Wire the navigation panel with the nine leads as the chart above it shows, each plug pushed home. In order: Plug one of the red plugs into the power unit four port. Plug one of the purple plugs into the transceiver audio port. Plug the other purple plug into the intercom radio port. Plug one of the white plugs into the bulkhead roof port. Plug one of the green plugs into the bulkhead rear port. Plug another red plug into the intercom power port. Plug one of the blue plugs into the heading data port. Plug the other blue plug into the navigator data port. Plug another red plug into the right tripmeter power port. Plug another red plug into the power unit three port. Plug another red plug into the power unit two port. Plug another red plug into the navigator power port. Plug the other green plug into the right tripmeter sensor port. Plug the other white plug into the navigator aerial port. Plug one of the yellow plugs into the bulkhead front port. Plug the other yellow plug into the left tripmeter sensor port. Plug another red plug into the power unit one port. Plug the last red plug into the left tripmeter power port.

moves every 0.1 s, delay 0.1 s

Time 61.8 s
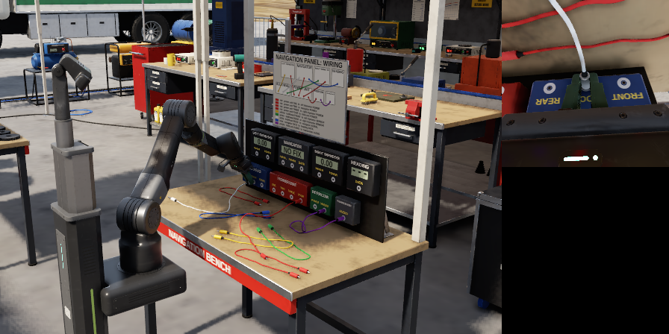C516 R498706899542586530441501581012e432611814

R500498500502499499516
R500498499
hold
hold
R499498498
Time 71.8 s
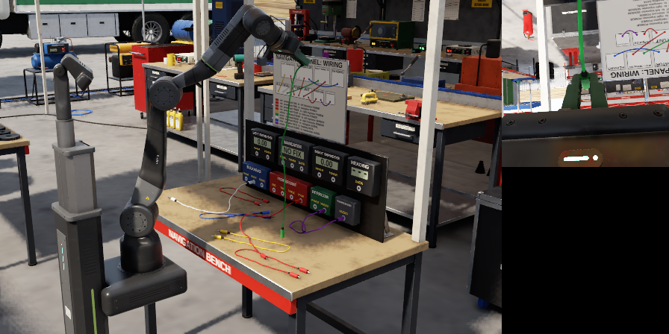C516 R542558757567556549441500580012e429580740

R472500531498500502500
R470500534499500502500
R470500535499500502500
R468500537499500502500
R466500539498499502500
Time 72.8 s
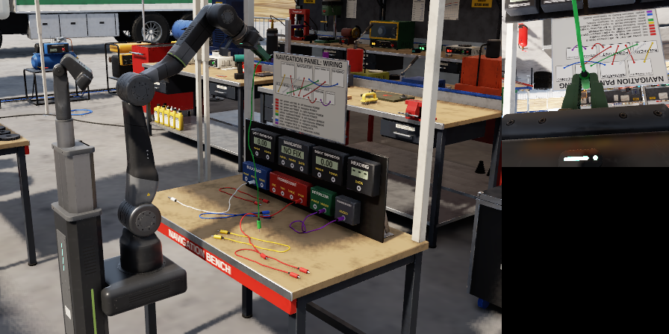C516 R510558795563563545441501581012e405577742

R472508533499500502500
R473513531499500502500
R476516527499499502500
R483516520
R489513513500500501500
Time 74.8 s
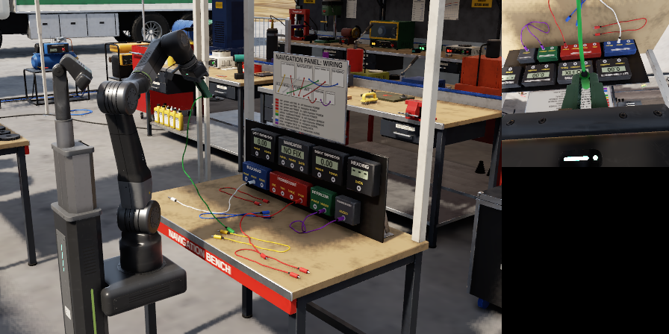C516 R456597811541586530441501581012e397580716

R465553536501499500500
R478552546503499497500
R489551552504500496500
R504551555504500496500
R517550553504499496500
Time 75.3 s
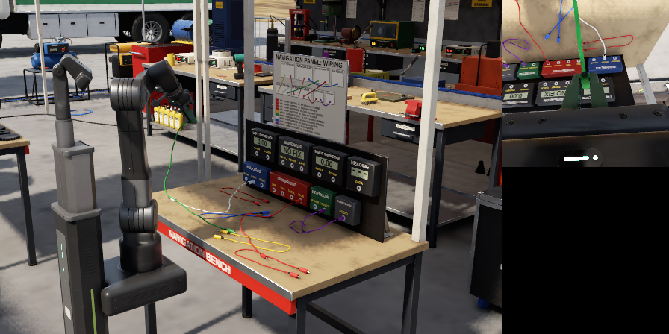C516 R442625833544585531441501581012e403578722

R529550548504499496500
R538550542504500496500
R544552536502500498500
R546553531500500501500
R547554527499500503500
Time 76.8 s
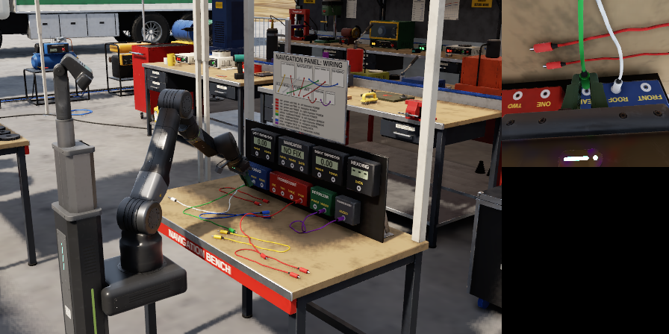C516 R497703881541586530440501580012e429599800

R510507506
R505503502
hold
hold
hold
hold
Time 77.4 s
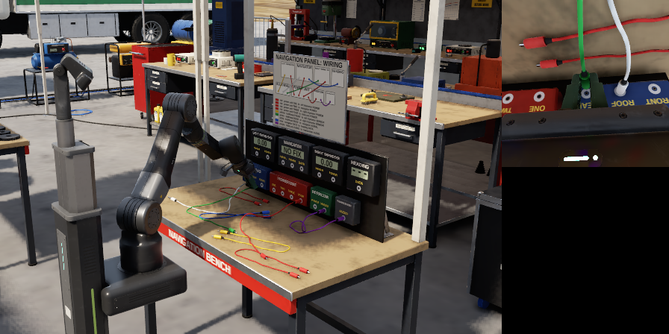C516 R501706883541586530440500580012e433603805

hold
R500499498
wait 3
R503498501
R506498503
R507499504
R507498504
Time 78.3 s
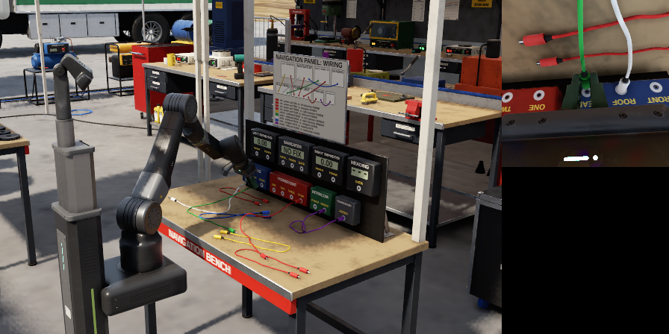C516 R502706884541586530440501580012e433604805

R508498505
R510498506
R512499507
R511499507501500500500
R509499506
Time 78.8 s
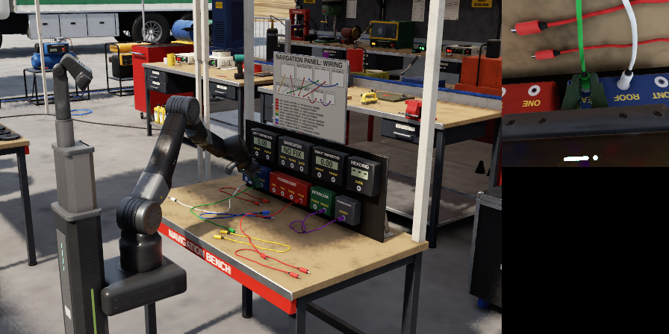C516 R506706887540587529440501580012e436607807

hold
hold
R504499502
R501499499501500499516
R500499499501500499500
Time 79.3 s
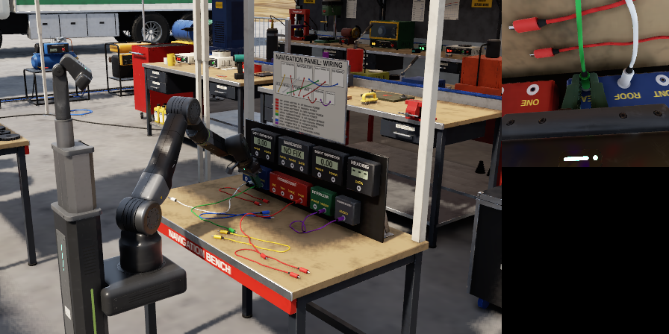C516 R506706887540587529440500580012e436607808

hold
hold
hold
hold
R499497498
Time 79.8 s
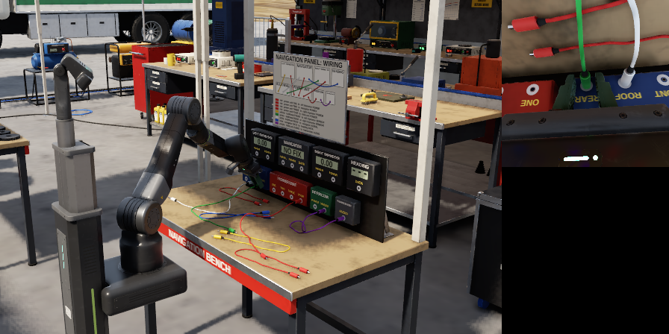C516 R507706887540587530441500580028e436607807

R497494497
R494490494
R488484486500502500500
R482479478500505500500
R479477467500510500500
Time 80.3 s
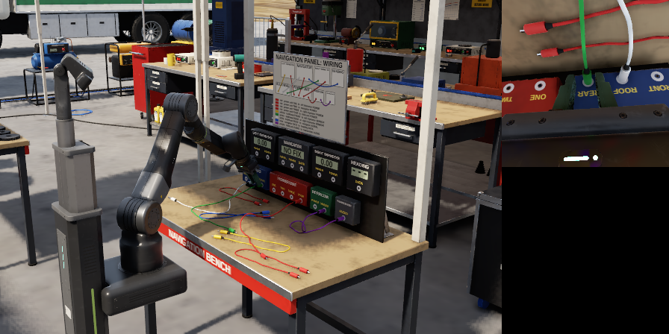C516 R503701883541586529442500582028e434603804

R480480457500515500500
R486486449500517500500
R494493444500518500500
R501499441500519500500
R505502439500519500500
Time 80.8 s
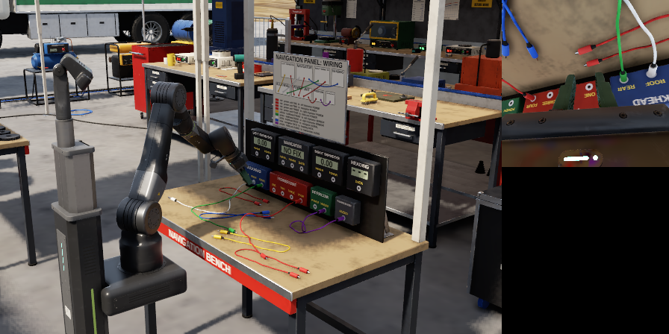C516 R496694858548586517468500595028e425591789

R506502438500519500500
R506502438499519500500
R505502439499519500500
R504502439500519500500
R505502438500519500500
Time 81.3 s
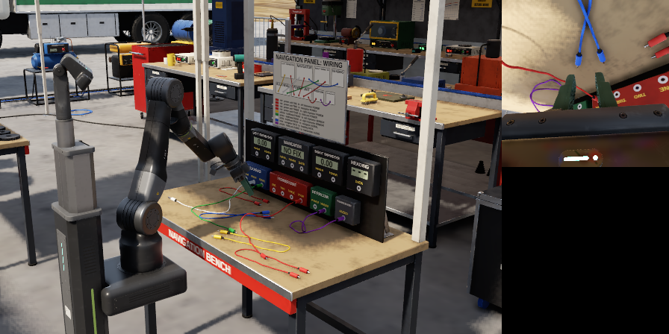C516 R499695826550586499503500600028e424585776

R505502439499519500500
R505503439499518500500
R504503439500518500500
R504502439500519500500
R504502440499519500500
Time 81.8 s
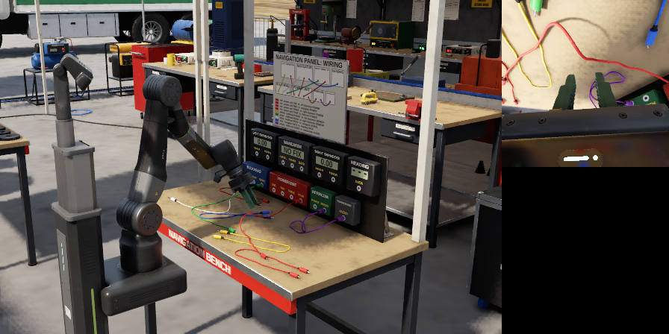C516 R501697793547587482536499593028e423582764

R503502440499519500500
R503502440500519500500
R504502441500518500500
R504503442499518500500
R504504445499518500500
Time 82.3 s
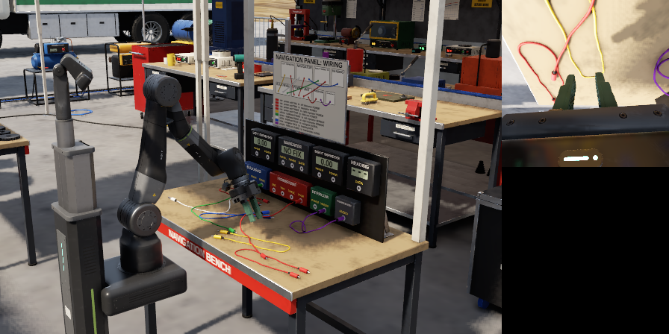C516 R503698760538587468566499575028e425580756

R504505448499517500500
R504511458499515500500
R504516469499513500500
R504516482500509500500
R503512492500505499500
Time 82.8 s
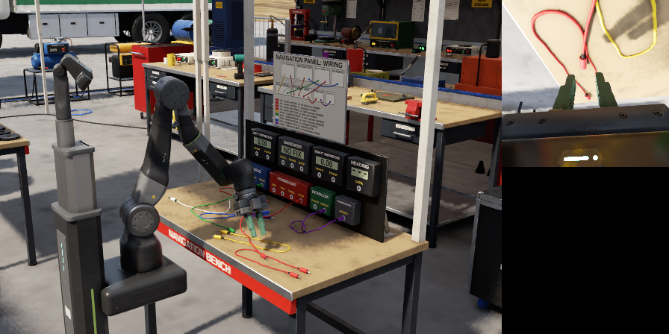C516 R505704738527587458584500554028e433582752

R501506498
R500502499499501500500
hold
hold
hold
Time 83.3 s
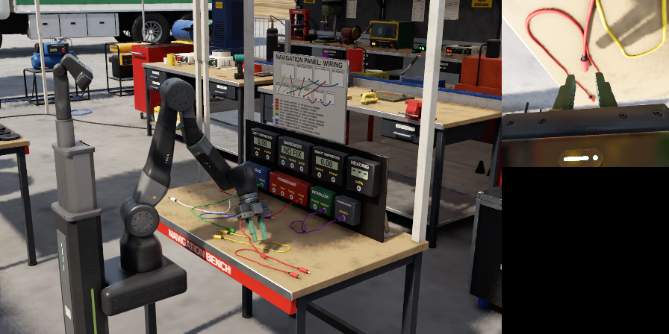C516 R506707737525586456586500551028e437583753

hold
R499499501
hold
R500500501
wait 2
R499499500
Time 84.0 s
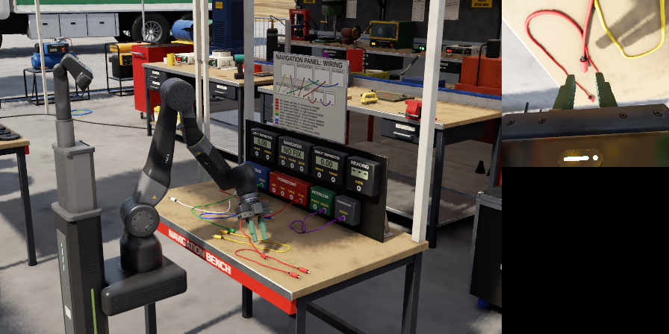C516 R506707737525586456586500551028e437583753

R501501496
R505504489501501500500
R509508482
R511509477501501500500
R511510476501501500500
R511511477501502500500
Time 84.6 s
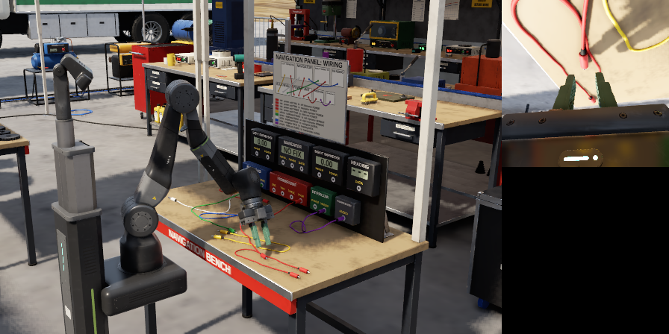C516 R510710730525587457587500550028e442585751

R508512483
R504512492
R500512498
R499512501
R497509503
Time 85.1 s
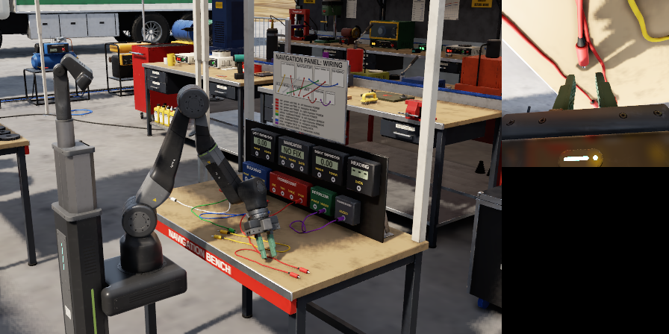C516 R513716723524588458588500548028e451588749

R496504507
R494500511500500500500
R493500514
R493500515
R494500513
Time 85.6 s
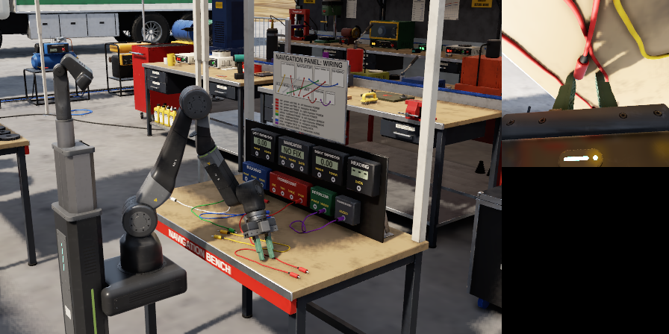C516 R511719727524587457588500548028e452589751

R495500509500500500472
hold
hold
hold
hold
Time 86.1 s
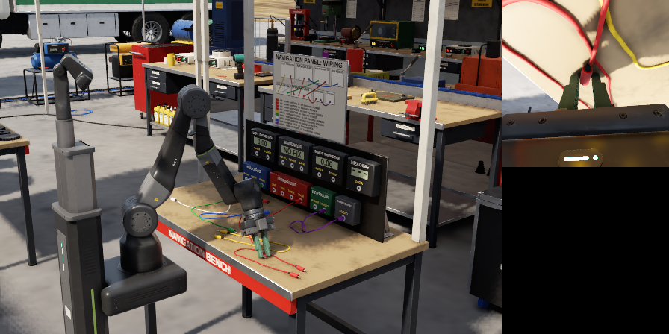C516 R510719731523587457588500548012e451589753

hold
R499496501
R498490503
R498479506500498500500
R499468511500494500500
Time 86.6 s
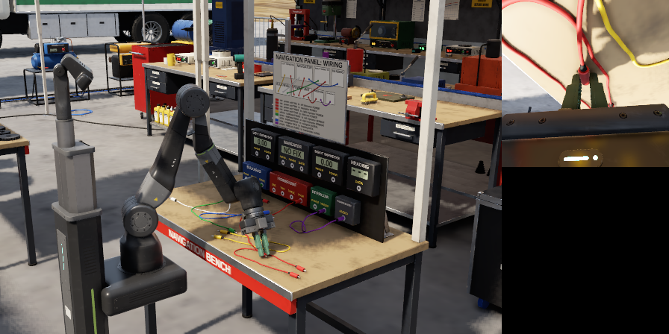C516 R510717731524587458588500548012e449588753

R504459519500487500500
R511454527499478499500
R517456535499471499500
R521463543499467499500
R524475549499465499500
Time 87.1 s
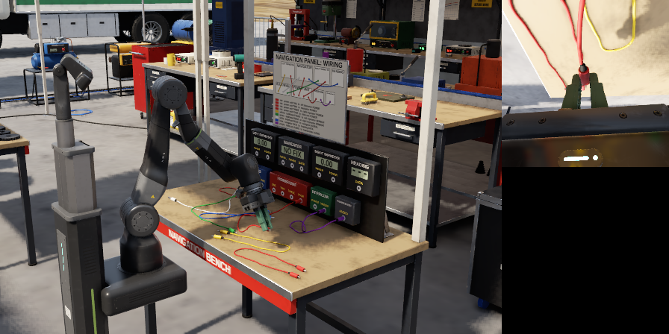C516 R514696743536587466568500573012e429581751

R527487554499464498500
R529495559500463498500
R528499561500463498500
R528503561500464498500
R527507560501464499500
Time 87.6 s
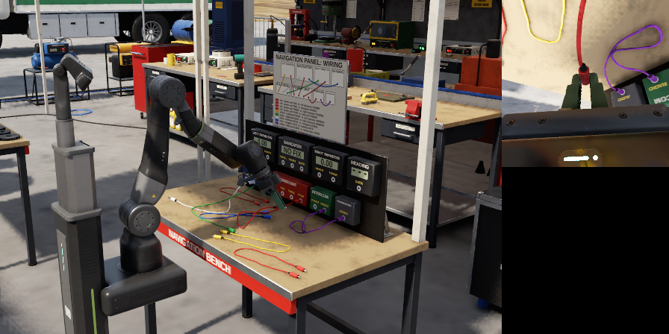C516 R528689773552585495509500600012e430581754

R526511559501464499500
R525515557501466498500
R525519550501472499500
R526521542501480499500
R525521532501488500500
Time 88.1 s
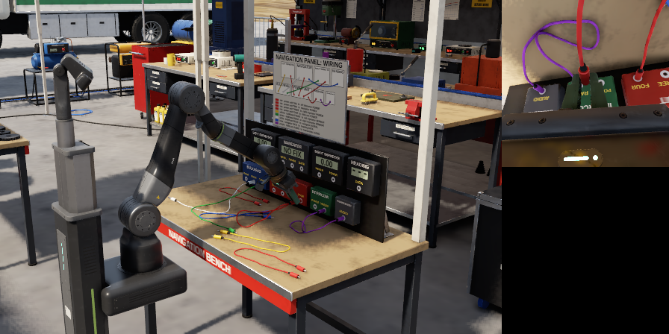C516 R542695803547584527449500586012e445589765

R523520522
R518516514
R511511508
R505505503
R502502501
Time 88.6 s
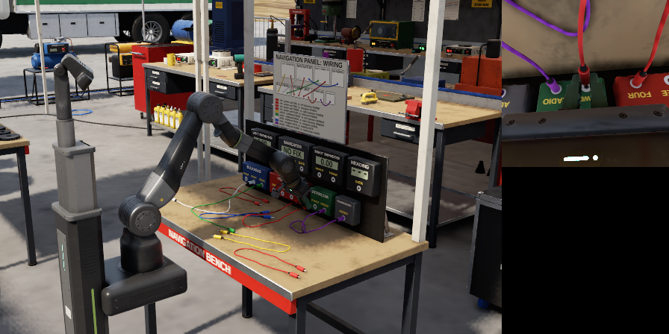C516 R553704815544584533441500580012e458598773

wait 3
R499499499
hold
R499499499
R499499499
hold
hold
R495505500499500501500
R491512500498500502500
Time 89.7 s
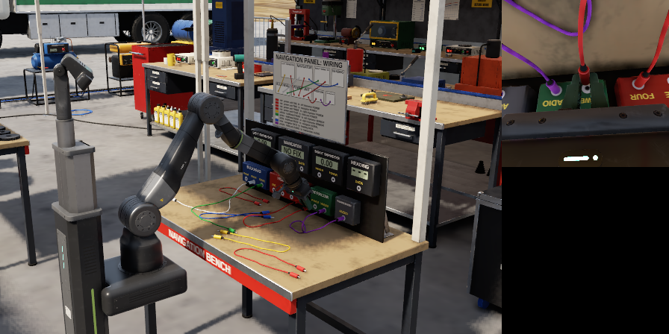C516 R554705815544584533441500581012e459598773

R490518500498500503500
R491520500498500503500
R494518500
R498514500
R499511499
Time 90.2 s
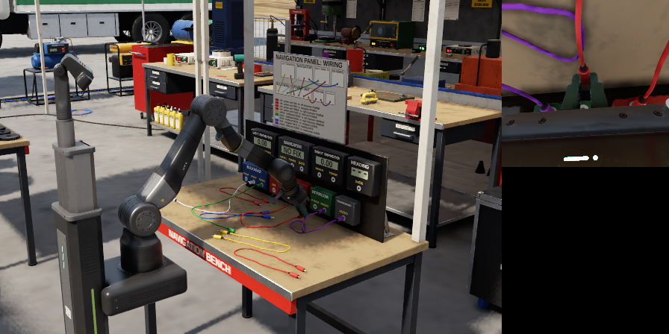C516 R550714815540586530441500581012e461601776

R499509499500500500510
R500504499500500500507
R500501500
hold
R499499500
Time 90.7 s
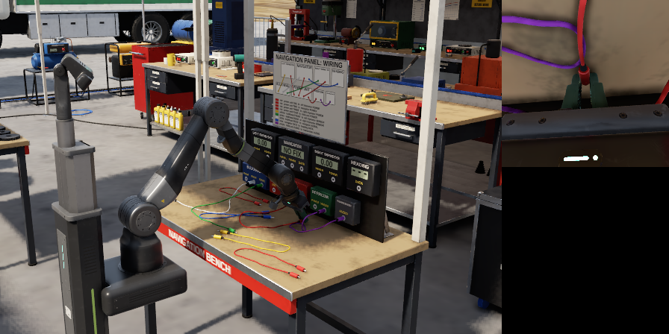C516 R550718815540587530441500581012e463603777

hold
R498499499
R494500496
R491500493
R493500495
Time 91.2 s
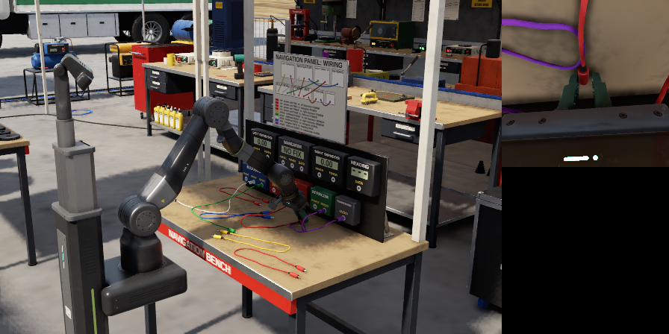C516 R549718815540586530441500581019e462602777

R497500498
hold
R499500499500500500481
hold
R499499500
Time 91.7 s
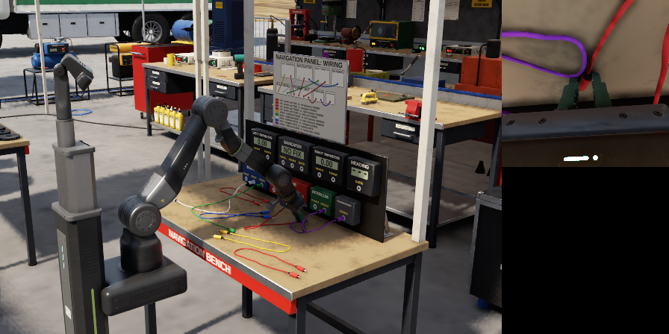C516 R548719813540586530441500581019e462602776

hold
R500499500
R499493500
R499485500
R499476499
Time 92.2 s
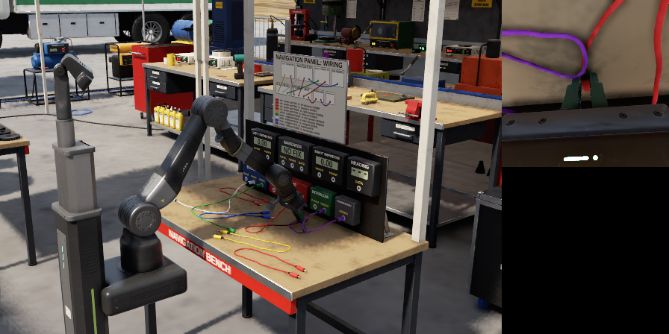C516 R548718813540586530441500581012e461601776

R500471500
R504474501
R509480502
R512490502
R511496502
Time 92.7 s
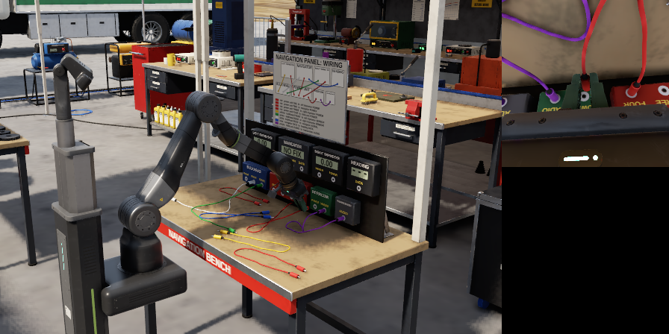C516 R550705814540587530441500581012e457597773

R506499501
hold
R499499500
hold
hold
hold
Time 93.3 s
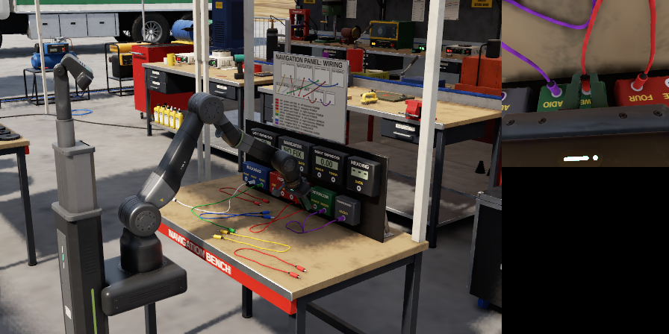C516 R553705814540586530441500581012e459598773

R500499500
R500499501
hold
R499499500
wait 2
R500501500499500501500
R502503501498500502500
R504503503
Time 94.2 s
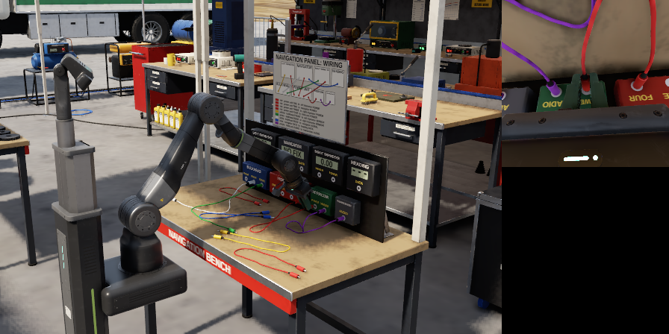C516 R553705815540587529441500581012e459599774

R505501504
R506500505
R508500507
R510500508
R511500509
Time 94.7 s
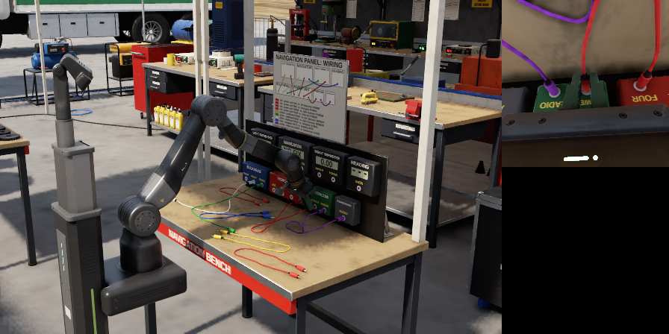C516 R555706816538588528441500581012e461601775

hold
R509500507
hold
hold
R504499503
R500499500502500497516
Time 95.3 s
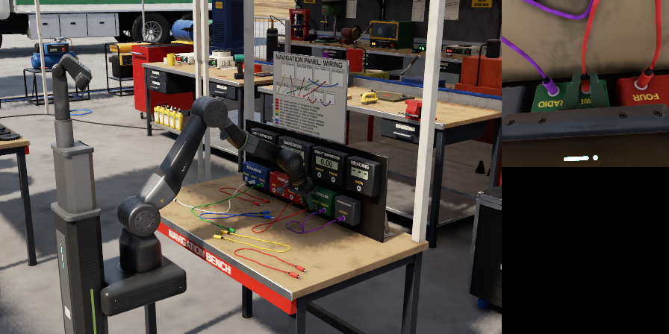C516 R556706817536589527441500581012e462602776

hold
R500498500
hold
R498498499
R496495498
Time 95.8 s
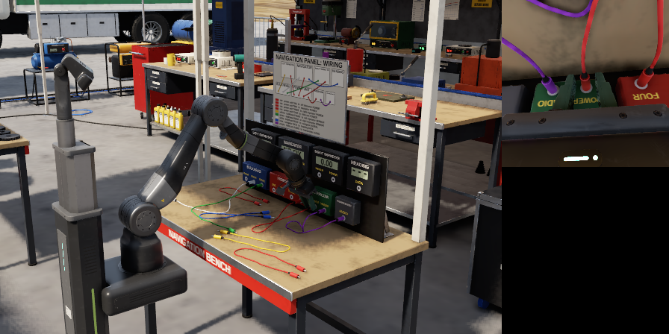C516 R556706817538588528441500581028e462601776

R492490495
R483482490500501499500
R472477487500503499500
R461477490501505499500
R454482496501507500500
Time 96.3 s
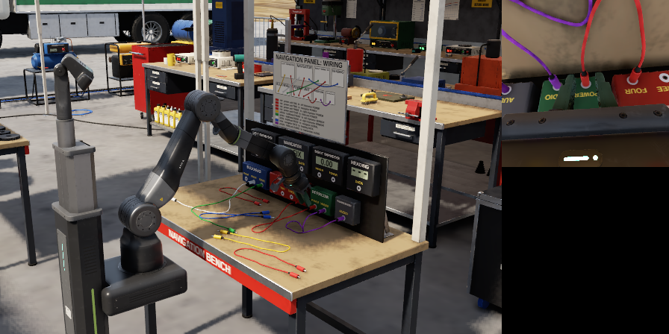C516 R549699813540587528442501582028e454595772

R451491509500508500500
R450499521500509499500
R451505531500509499500
R452507534501509499500
R454510535501509499500
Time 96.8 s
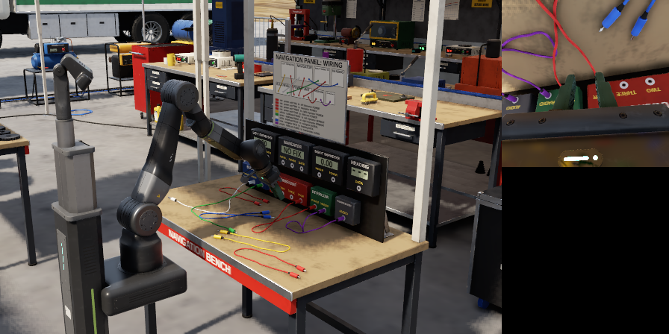C516 R524695820545587522455501589028e436587771

R458511532501509499500
R471515525501508500500
R486519517501506500500
R497518509501504500500
R502513503501503500500
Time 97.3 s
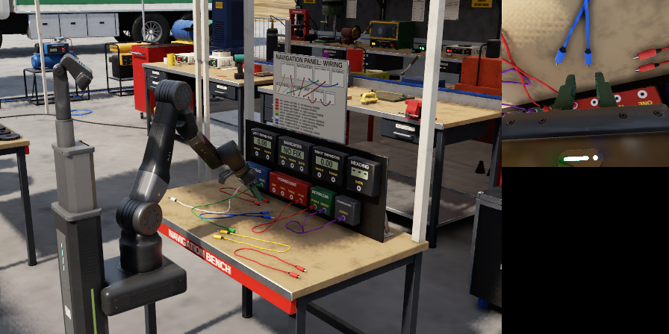C516 R506703835549586516469501595028e431589780

R503506500
hold
hold
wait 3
R500499498
hold
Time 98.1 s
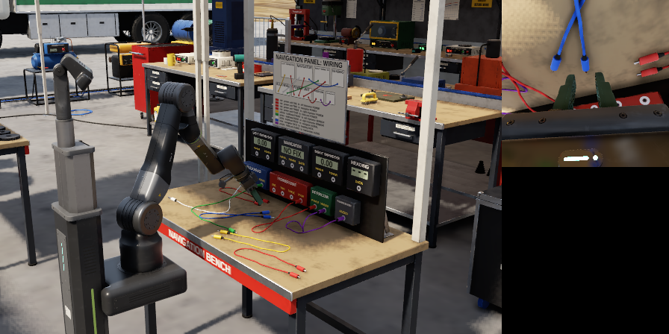C516 R507707836550586515471500596028e433590783

hold
hold
R503505500
R506512502
R508518503499500501500
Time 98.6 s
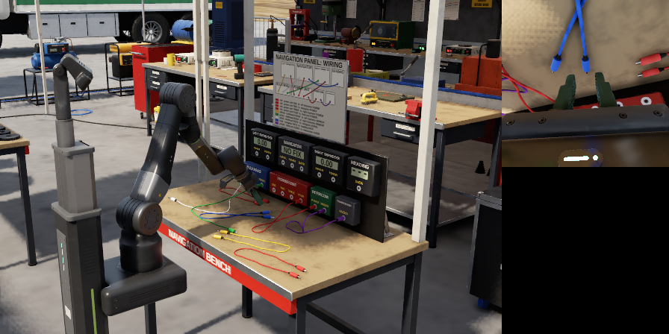C516 R508708836550586515471500596028e434591784

R508520503
R508517502500500501500
R506513501
R504509500
R502506500500500500472
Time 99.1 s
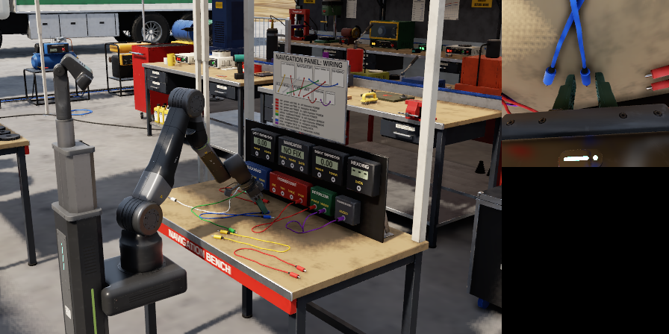C516 R512717838548586514471500596028e441596790

R501503500
hold
hold
hold
hold
